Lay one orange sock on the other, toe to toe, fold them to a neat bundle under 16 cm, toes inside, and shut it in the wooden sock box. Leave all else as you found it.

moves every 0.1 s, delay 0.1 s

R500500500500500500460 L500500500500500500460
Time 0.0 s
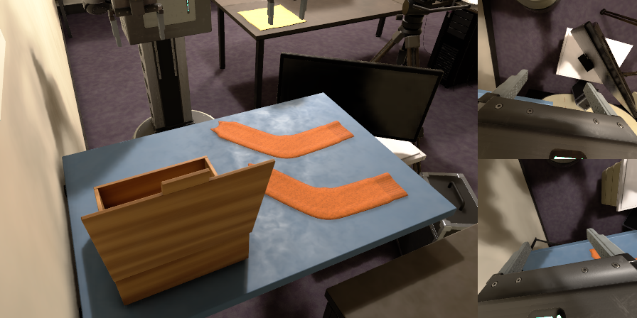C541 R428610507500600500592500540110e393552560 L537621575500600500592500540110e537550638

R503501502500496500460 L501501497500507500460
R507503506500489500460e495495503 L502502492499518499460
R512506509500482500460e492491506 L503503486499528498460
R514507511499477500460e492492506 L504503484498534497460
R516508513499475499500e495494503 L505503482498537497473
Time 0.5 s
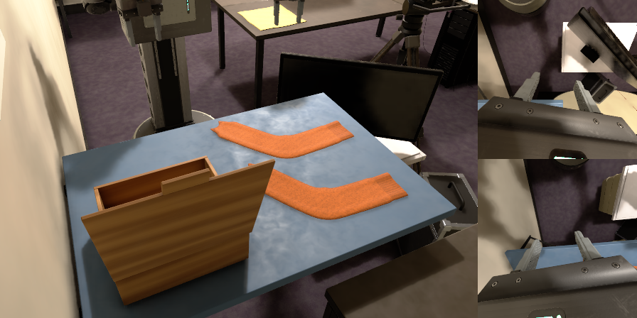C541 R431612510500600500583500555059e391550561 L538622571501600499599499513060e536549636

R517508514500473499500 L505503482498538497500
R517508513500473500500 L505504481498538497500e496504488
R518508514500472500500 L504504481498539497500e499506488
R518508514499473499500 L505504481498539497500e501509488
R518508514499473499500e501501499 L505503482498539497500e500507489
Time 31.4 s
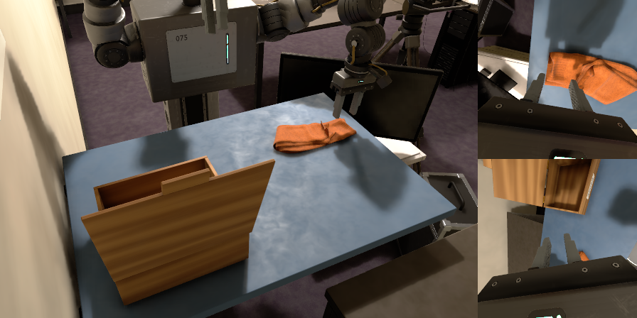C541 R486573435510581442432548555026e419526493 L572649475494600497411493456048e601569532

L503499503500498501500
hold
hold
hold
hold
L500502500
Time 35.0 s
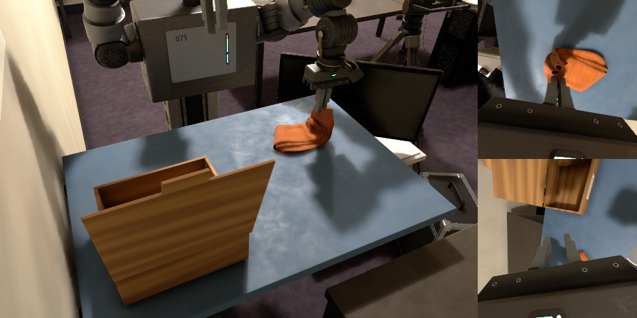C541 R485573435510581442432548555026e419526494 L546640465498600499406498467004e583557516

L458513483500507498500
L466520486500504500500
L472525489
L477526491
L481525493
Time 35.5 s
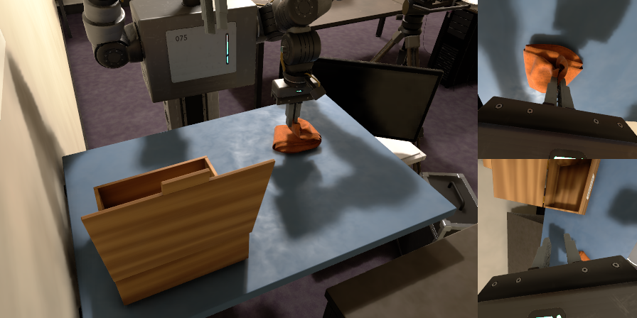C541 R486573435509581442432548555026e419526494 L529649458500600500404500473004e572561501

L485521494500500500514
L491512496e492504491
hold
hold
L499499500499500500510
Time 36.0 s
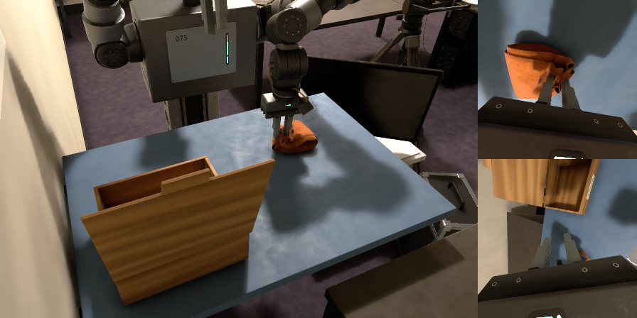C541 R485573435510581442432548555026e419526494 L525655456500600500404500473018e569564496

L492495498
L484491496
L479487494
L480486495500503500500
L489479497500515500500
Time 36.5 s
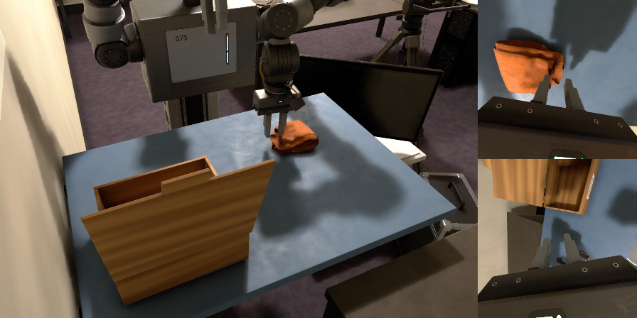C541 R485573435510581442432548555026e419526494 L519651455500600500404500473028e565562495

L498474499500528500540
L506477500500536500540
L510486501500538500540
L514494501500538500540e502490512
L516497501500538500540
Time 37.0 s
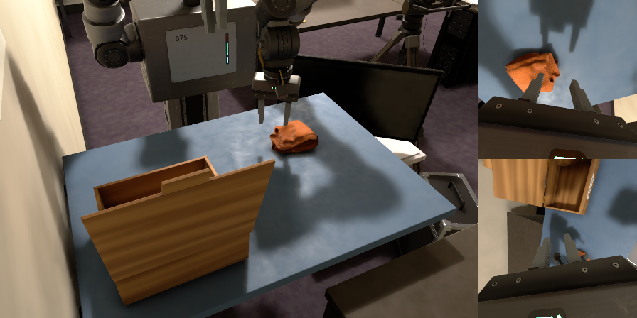C541 R485573435510581442432548555026e419526494 L520642454500600500403500525059e561555499

L517499501500538500540
L517499501500539500529
L517500501500538500500
L517500501500538500500
L517500501500537500500
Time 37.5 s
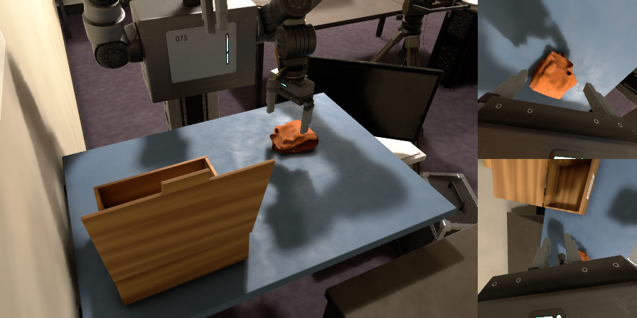C541 R486573435510581442432548555026e419526494 L528641455499600500440500580110e564552504

L517500501500535499500e503494508
L511500501500523499500e500495506
Le499497503
hold
L499500500500500500500
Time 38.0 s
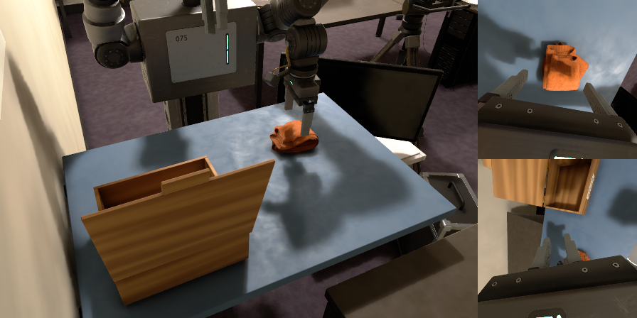C541 R486573435510581442432548555026e419526494 L534641455500600500476500597110e566551508

L500500500
hold
L501508503
L503524508
L504535511
L505537510
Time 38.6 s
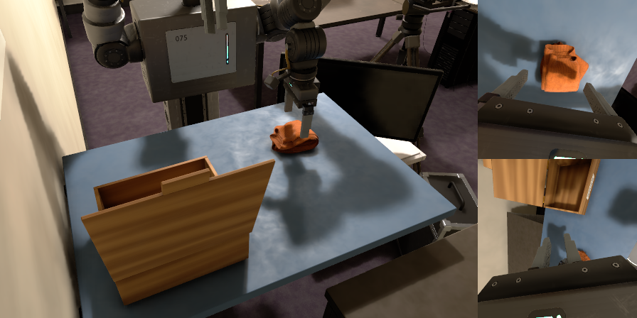C541 R485573435510581442432548555026e419526494 L534645456500600500476500597110e568552507

L503531507
L501526504
L500517502
L500508500
hold
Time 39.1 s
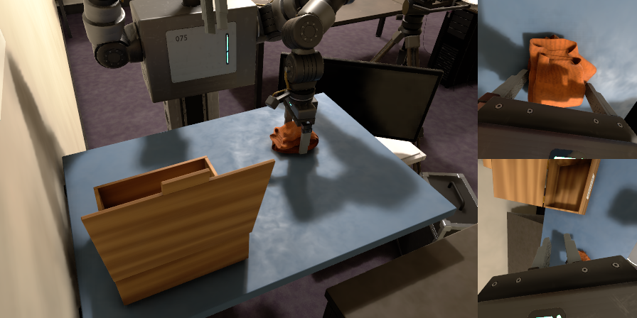C541 R485573435510581442432548555026e419526494 L536660460500600500476500597110e572560502

hold
L500500500500500500460
L500500500500500500460
L500500500500500500460
hold
L500500500500500500460
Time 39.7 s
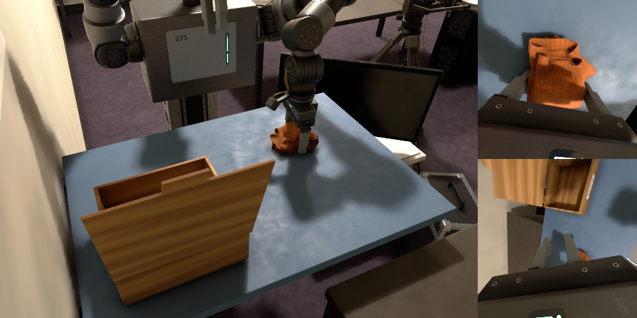C541 R486573435510581442432548555026e419526494 L536661460500600500476500597088e572561502

L500500500500500500460
L500500500500500500490
L500500500500500500490
L500500500500500500490
L500500500500500500490
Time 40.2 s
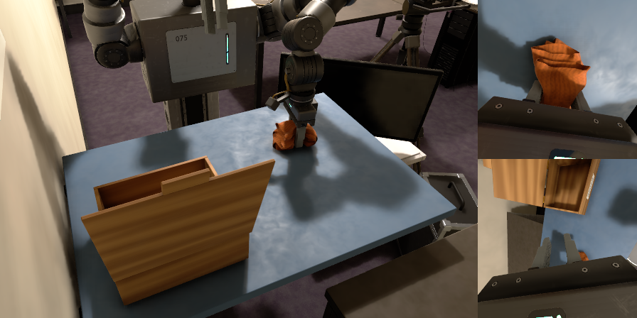C541 R486573435510581442432548555026e419526494 L536661460500600500476500597045e572561502

L500500500500500500490
L500500500500500500490
L500500500500500500490
L499500500500500500490
L499500500500500500490
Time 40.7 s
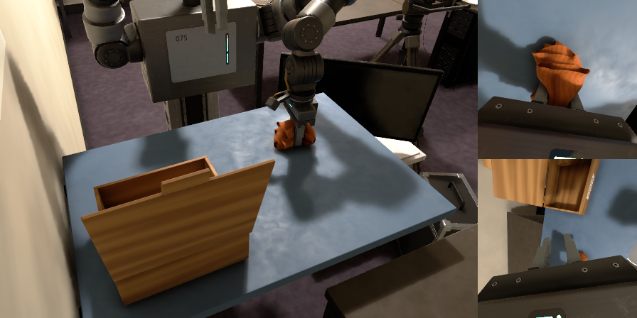C541 R486573435510581442432548555026e419526494 L536660459500600500476500597027e572561502

L500501500500500500490
L500501501500500500490
L500501501500500500490
L500500500500500500490
L500500500500500500490
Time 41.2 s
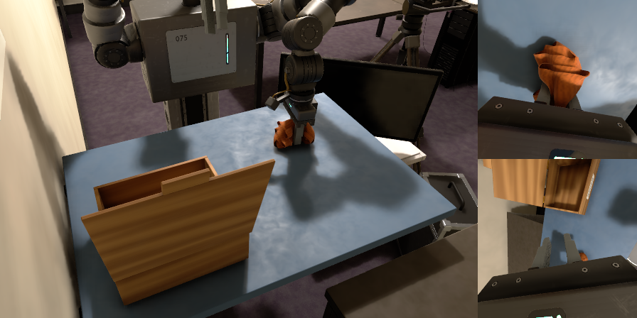C541 R486573435510581442432548555026e419526494 L536661460500600500476500597020e572561502

L500494500500500500490
L500481500500500500490e495487509
L499467499e494480516
L497457499500500501500e494477520
L494453499499500504500e499479523
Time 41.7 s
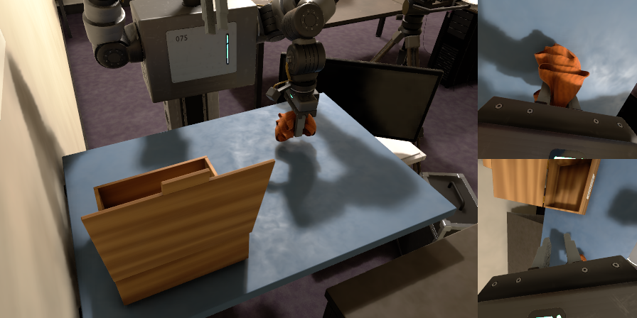C541 R486573435510581442432548555026e419526494 L535652459500600500476500597019e571556505

L492451498498500508500e504482525
L491455498498500510500
L491461498498501509500
L493472499499501506500
L496487499500500503500
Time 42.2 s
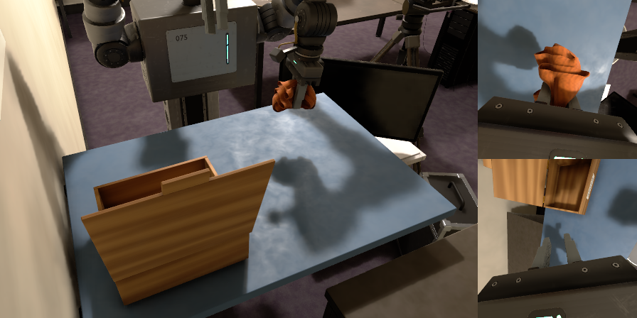C541 R486573435509581442432548555026e419526493 L531628459486599496476500597019e573548518

hold
hold
hold
hold
hold
B500500499
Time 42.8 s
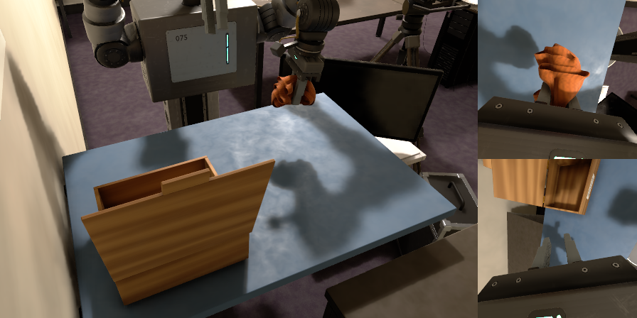C541 R486573435510581442432548555026e419526493 L531628458485599496476500597019e573548518

B501500497
B501500494
B501500492
B501500490
B502500488
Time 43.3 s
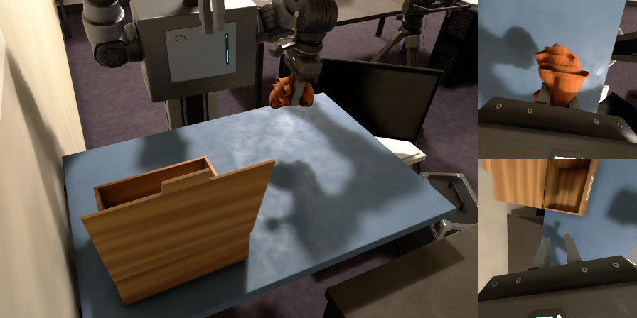C541 R484573434509581442433548556026e418526494 L529628457485599497477500597019e573548516

B502500486
B502500485
B502500484
B502500483
B503500483
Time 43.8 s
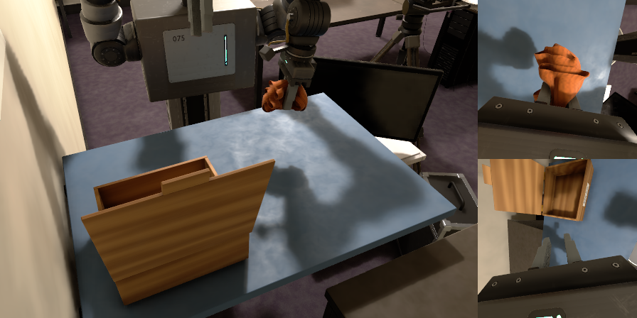C541 R477573432505581441436548560026e415526495 L524628452485599498483500599019e570548508

B503500482
B503500482
B502500482
B502500482
B502500483
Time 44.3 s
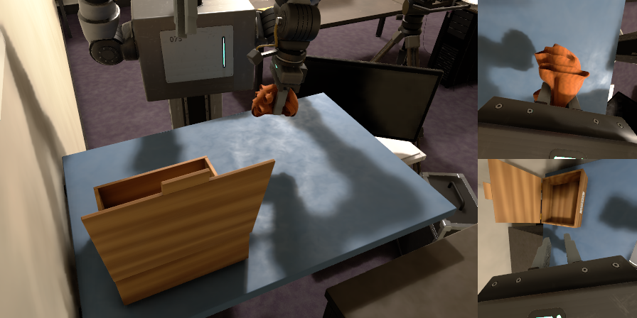C541 R469573430501581441440548564026e411526497 L518628446485599499489500599019e568548499

B503500484
B503500485
L500500500500501500500 B502500487
B501500489
B501500491
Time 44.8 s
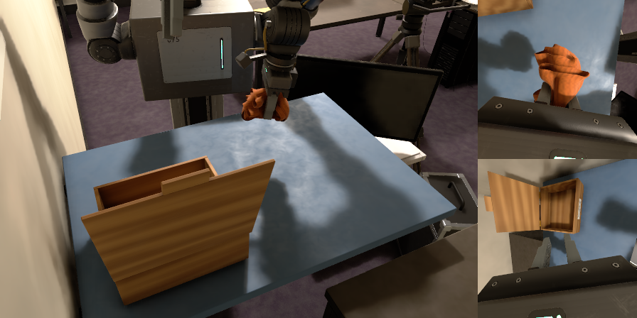C541 R464573428498581441443548567026e409526498 L512628442485599499495500600019e565548493

B501500492
B501500494
hold
hold
B500500499
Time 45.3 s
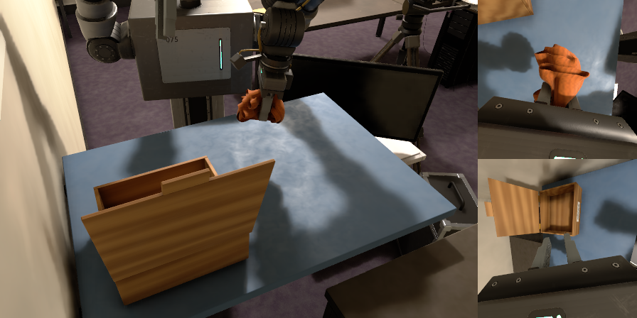C541 R461573428497581441444548568026e408526499 L510628441485599500496500600019e564548491

B500500496
B501500494
B502500492
B502500490
B501500487
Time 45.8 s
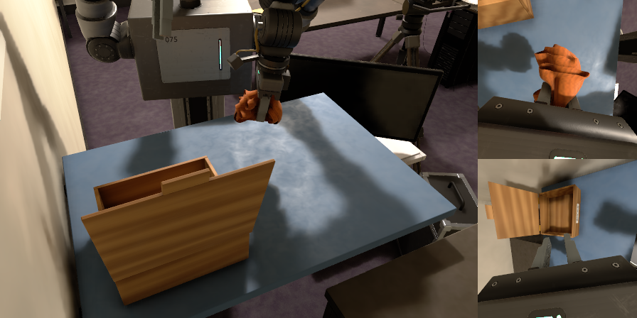C541 R459573427496581441446548569026e407526499 L508628440485599500499500600019e563548488

B502500486
B502500485
B502500484
B502500483
B503500482
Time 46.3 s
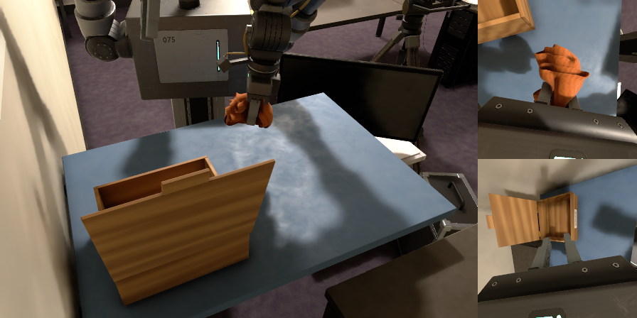C541 R452573427493581441450548572026e404526501 L502628436485599501504500600019e559548481

B503500482
B503500482
B502500482
B502500482
B502500483
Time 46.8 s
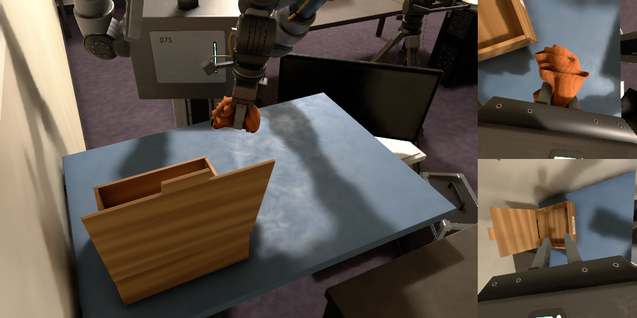C541 R444573426489581442455548575026e401526504 L495628432485599502511500599019e555548473

B503500485
B502500486
B502500488
B502500490
B501500492
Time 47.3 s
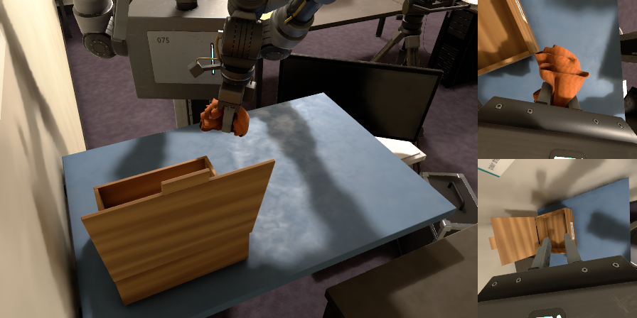C541 R438573426486581443458548577026e399526505 L489628430485599503515500599019e551548468

B501500493
B501500495
hold
B500500498
B500500495
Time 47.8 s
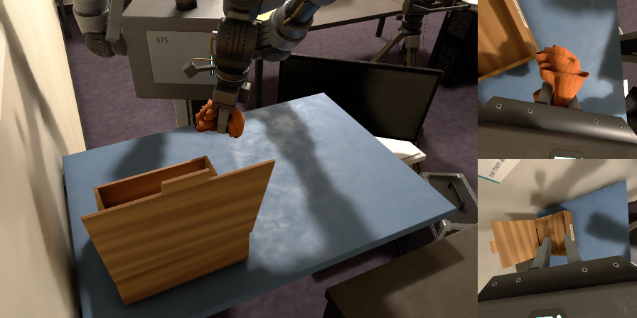C541 R436573426485581443460548578026e399526506 L487628429485599503517500599019e550548466

B501500490
B502500487
B502500485
B502500485
B502500487
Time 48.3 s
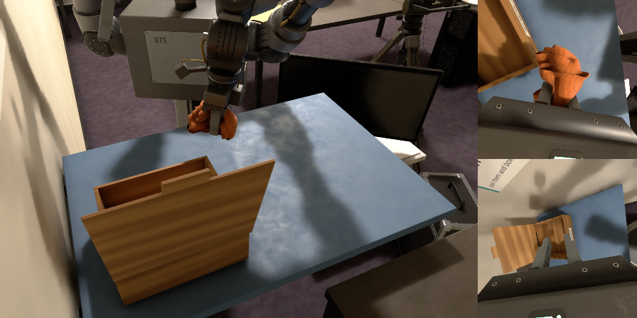C541 R431573426483581444463548580026e397526508 L482628427485599503521500598019e546548461

B502500491
hold
hold
hold
hold
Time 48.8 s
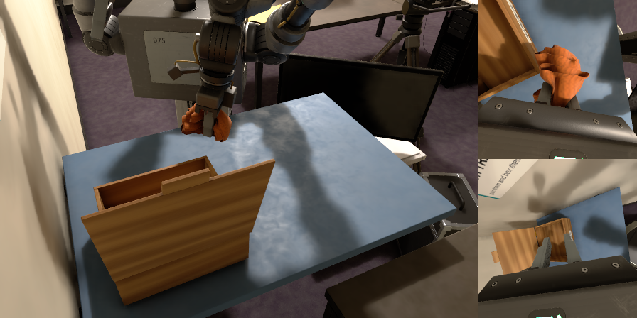C541 R429573426482581444464548580026e396526508 L480628426485599504523500597019e544548459

hold
hold
L495500485498497500500
L490500469495494500500
L485500455493491499500
L482500448492490499500
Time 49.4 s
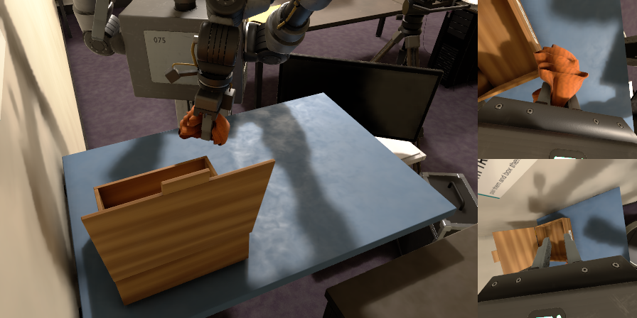C541 R429573426482581444464548580026e396526508 L478628418485599499517503598019e538549456

L481500445492489500500
L482500444491489500500
L483502445491488499500
L483505448491488499500
L484516458495491499500
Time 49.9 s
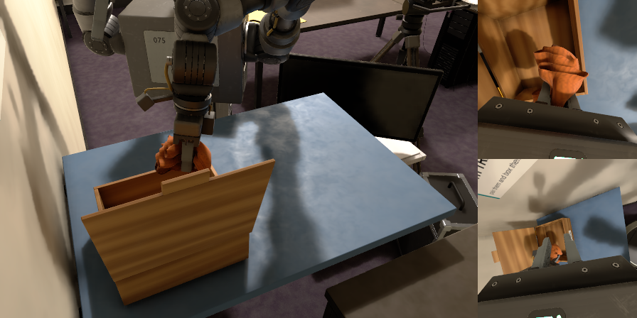C541 R429573426482581444464548580026e396526508 L470628394488598486500514599018e523553450

L487527470499494498500
L491537483502497497500e476530481
L494540492504499497500
L495541497505500498500e486531482
L496540498506500498500e486531484
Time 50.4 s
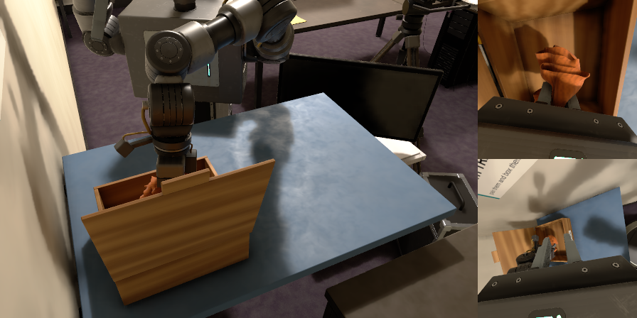C541 R429573426482581444464548580026e396526508 L464642380493599485492515599018e508566441

L496537499505499498500
L497531499504499498540
L498517499502499498540
L499506500501500499540
L500500500500500500540
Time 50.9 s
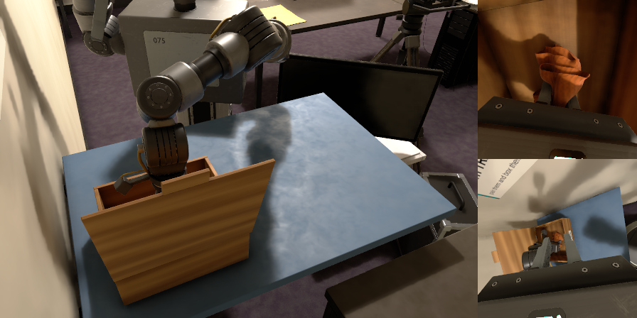C541 R429573426482581444464548580026e396526508 L462658379497600493492507599033e501578436

L501500500500500500540
L500500500500500500540
L500500500500500500540
L500500500500500500535
hold
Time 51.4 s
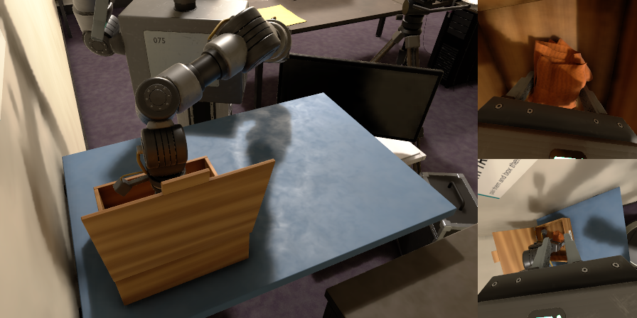C541 R429573426482581444464548580026e396526508 L462658379497600493492507599089e502578436

hold
L500497501
L498482501498500501500
L497463502495500502500
L497446503493500503500
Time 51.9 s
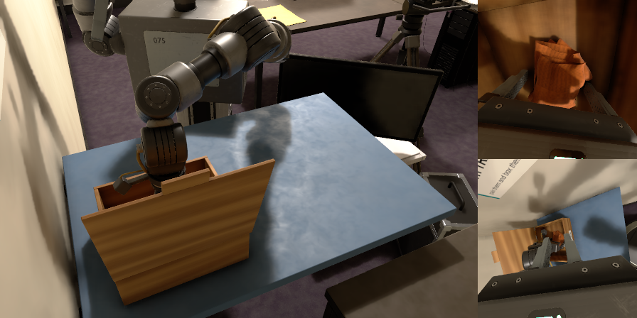C541 R429573426482581444464548580026e396526508 L462654379496600491492509599110e503574438

L497438503492500504480
L500434499491500504500
L504435494490499505500
L510437487487498506500
L516438480484496507500
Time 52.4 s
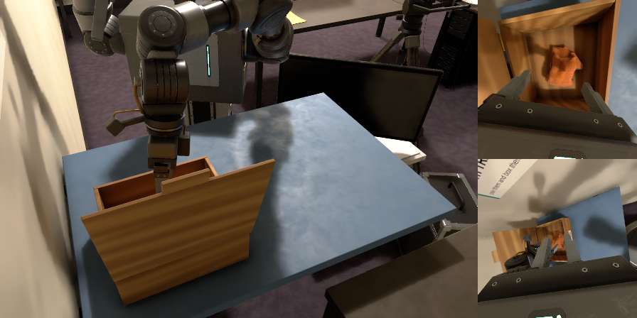C541 R429573426482581444464548580026e396526508 L461626379490597477490522597093e508560446

L521440475482496508500
L523442472482496508500
L524442471482496508500
L523443471482496508500
L523444471482495508500
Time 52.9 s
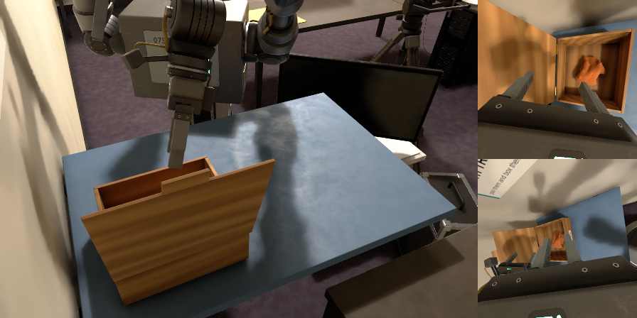C541 R429573426482581444464548580026e396526508 L472596367481584449480547586090e521550453

L522448469482495508500
L514468466487497506500
L505491466492498504500
L499504476
L498503490
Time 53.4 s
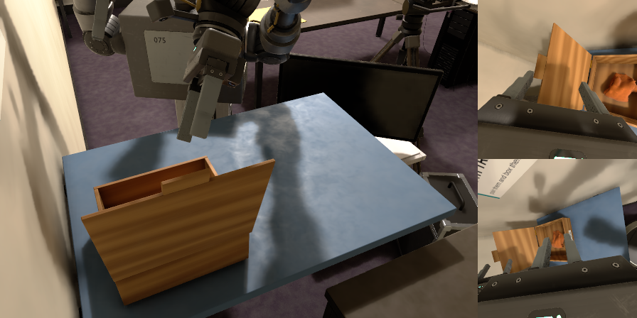C541 R429573426482581444464548580026e396526508 L480576351476566429468563570090e525550453

hold
hold
hold
hold
hold
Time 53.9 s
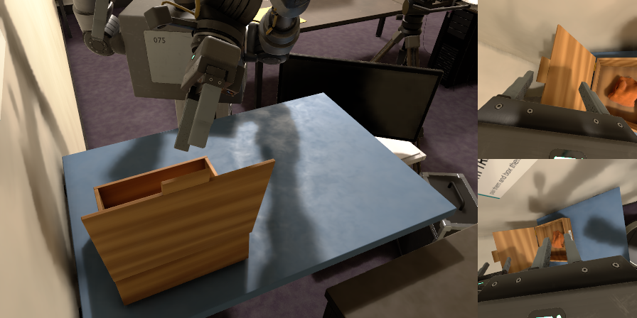C541 R429573426482581444464548580026e396526508 L480577349476565428468564570090e524551452

L499501499
L499501500
hold
hold
hold
